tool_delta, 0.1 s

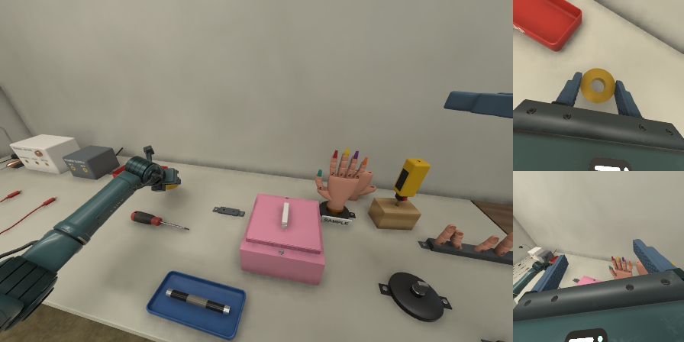R 305 56 266, -37 7 93, 93 8 37, 110. L -327 417 589, -8 70 71, 99 0 11, 54. Base. Camera 476, 0 53 85, 100 0 0

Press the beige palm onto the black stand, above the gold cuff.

R500500500 L486526452495500503490 B500500500
